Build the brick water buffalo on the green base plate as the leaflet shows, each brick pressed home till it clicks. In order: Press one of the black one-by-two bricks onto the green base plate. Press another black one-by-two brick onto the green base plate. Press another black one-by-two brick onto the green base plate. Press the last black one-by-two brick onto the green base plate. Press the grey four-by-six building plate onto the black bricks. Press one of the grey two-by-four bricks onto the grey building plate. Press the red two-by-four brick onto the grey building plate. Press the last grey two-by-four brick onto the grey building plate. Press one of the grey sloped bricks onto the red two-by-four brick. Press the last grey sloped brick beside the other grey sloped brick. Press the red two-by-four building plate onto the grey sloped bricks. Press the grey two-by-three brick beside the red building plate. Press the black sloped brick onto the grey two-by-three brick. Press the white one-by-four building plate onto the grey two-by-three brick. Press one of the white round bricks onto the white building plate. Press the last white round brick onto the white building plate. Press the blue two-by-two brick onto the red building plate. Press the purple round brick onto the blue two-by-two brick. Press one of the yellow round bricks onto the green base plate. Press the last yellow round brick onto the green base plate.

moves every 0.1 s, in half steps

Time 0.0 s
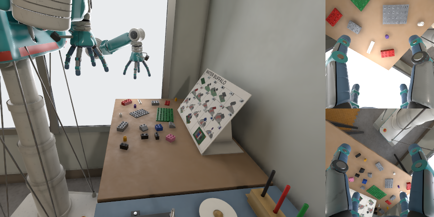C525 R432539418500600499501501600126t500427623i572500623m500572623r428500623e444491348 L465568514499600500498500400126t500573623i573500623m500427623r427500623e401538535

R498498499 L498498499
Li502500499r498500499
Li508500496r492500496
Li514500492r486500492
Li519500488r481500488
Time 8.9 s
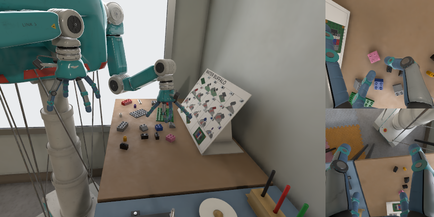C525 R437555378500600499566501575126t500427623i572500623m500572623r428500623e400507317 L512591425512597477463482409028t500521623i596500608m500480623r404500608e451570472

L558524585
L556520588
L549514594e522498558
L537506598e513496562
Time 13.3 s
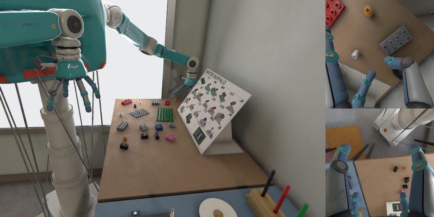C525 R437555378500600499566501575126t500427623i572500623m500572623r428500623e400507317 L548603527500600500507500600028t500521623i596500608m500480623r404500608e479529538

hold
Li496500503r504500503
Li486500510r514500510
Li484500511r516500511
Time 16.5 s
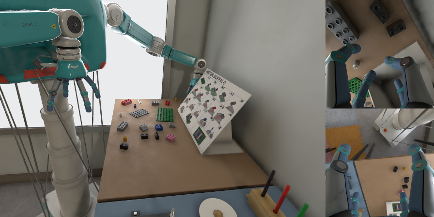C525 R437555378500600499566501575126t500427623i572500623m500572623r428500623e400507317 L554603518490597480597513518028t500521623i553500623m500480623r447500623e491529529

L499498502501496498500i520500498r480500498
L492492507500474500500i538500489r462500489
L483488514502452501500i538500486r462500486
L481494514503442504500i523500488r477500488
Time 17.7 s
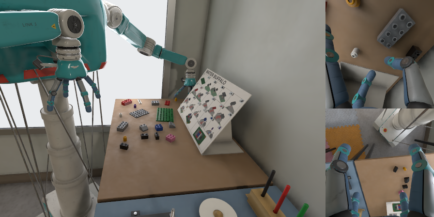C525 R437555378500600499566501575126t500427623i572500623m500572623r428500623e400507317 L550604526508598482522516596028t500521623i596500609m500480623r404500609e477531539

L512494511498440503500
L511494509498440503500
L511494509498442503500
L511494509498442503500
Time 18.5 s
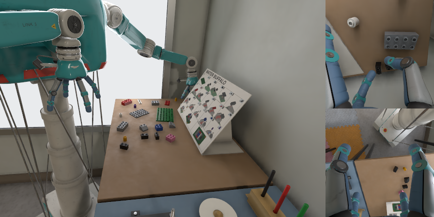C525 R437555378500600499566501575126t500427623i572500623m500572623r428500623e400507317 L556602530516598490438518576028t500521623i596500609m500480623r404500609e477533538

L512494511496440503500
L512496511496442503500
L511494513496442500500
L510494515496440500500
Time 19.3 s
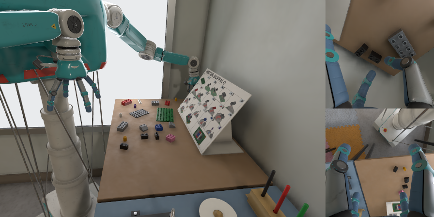C525 R437555378500600499566501575126t500427623i572500623m500572623r428500623e400507317 L560602536520598500402520503028t500521623i596500609m500480623r404500609e479535534

L510516508498454499500
L507512504498474499500
hold
hold
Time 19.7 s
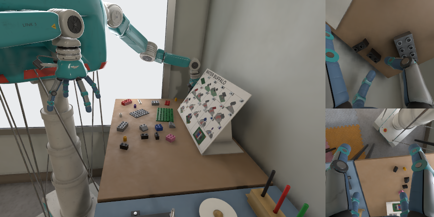C525 R437555378500600499566501575126t500427623i572500623m500572623r428500623e400507317 L562604537519598503404520481028t500521623i596500609m500480623r404500609e481537532

hold
L510512490501500498500
L522528480501498498500
L520534484
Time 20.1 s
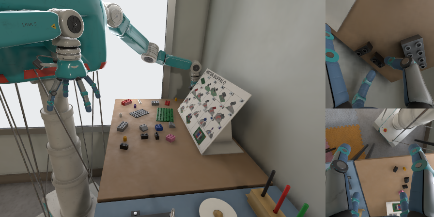C525 R437555378500600499566501575126t500427623i572500623m500572623r428500623e400507317 L565609535520598504404520481028t500521623i596500609m500480623r404500609e483538528

L513532498
L503524502
L502516501
hold
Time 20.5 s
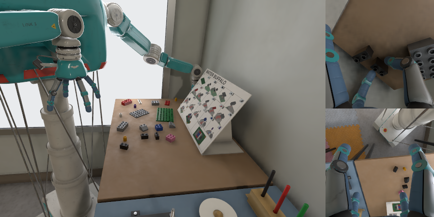C525 R437555378500600499566501575126t500427623i572500623m500572623r428500623e400507317 L566614535520598504404521481028t500521623i596500609m500480623r404500609e487539523

hold
hold
hold
hold
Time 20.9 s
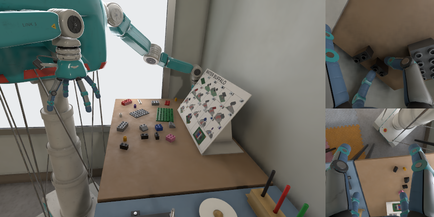C525 R437555378500600499566501575126t500427623i572500623m500572623r428500623e400507317 L566614535520598504404521481028t500521623i596500609m500480623r404500609e487539523

Lt500495500m500504500
Lm500505500
Lt500495500m500505500
Lt500495500m500506500
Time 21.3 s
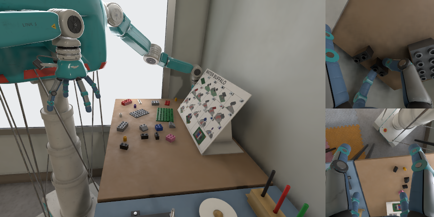C525 R437555378500600499566501575126t500427623i572500623m500572623r428500623e400507317 L566614535520598504404521481018t500515623i596500609m500484623r404500609e487539523

Lt500495500m500506500
Lt500495500m500506500
Lt500494497m500509496
Lt500483488i496500503m500525482r504500503
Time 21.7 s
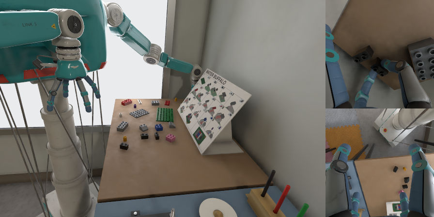C525 R437555378500600499566501575126t500427623i572500623m500572623r428500623e400507317 L566614535520598504404521481013t500513624i596500609m500487624r404500609e487539523

Lt500473479i495500504m500537466r505500504
Lt500471476i495500504m500539462r505500504
L500494500t500471476i495500504m500538464r505500504
L497476501500504500500i495500504m500537464r505500504
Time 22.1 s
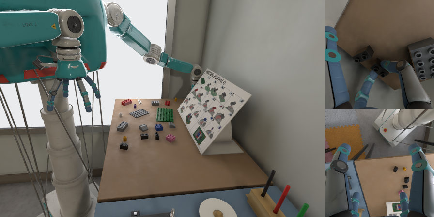C525 R437555378500600499566501575126t500427623i572500623m500572623r428500623e400507317 L566614535520598504404520481009t500511622i591500613m500489622r409500613e487539523

L493452501501510503500i494500504r506500504
L489434499501526507500t500472477i494500504r506500504
L490424497499542511500i494500504r506500504
L492426498499552513500i494500503r506500503
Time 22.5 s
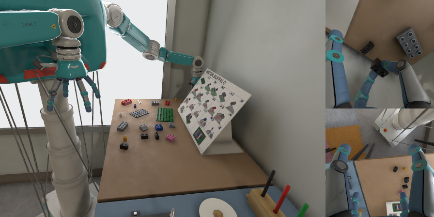C525 R437555378500600499566501575126t500427623i572500623m500572623r428500623e400507317 L564601534516599501401516499009t500511622i584500617m500489622r416500617e485534530

L492430498501556514500i494500503r506500503
L490432494503556515500
L488428493504554514500i495500502r505500502
L487416490505546512500
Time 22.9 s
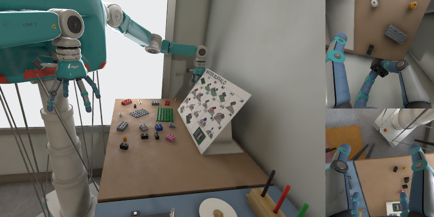C525 R437555378500600499566501575126t500427623i572500623m500572623r428500623e400507317 L562584533503600499410504544009t500511622i577500621m500489622r423500621e487526534

L484406489504534509500
L479400484503518504500
L476400477
L472404468499500502500
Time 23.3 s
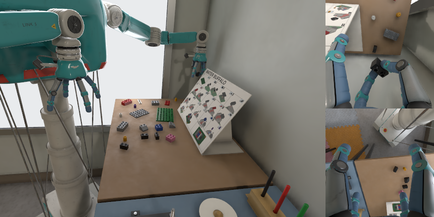C525 R437555378500600499566501575126t500427623i572500623m500572623r428500623e400507317 L557562529501600500416501554009t500511622i575500621m500489622r425500621e486517540

L468412459499500502500e490464522
L461432442e488450525
L454454426e486458522
L451482415e490472513
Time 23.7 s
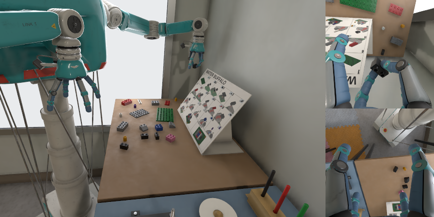C525 R437555378500600499566501575126t500427623i572500623m500572623r428500623e401507317 L548550515501600501416500555009t500511622i575500621m500489622r425500621e483508545

L451504411e500482504
L452514409e506494497
L452516409
L452516409
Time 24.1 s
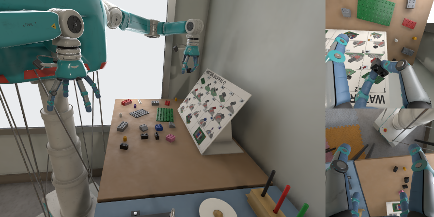C525 R437555378500600499566501575126t500427623i572500623m500572623r428500623e401507317 L538553495501600501416500554009t500511622i575500621m500489622r425500621e485506544

L447520413
L438528431
L425534449
L411532462
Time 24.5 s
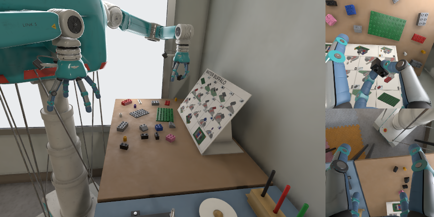C525 R437555378500600499566501575126t500427623i572500623m500572623r428500623e400507317 L525559481501600501416500554009t500511622i575500621m500489622r425500621e486510542

L407530469
L416546474
L431566480
L453582485
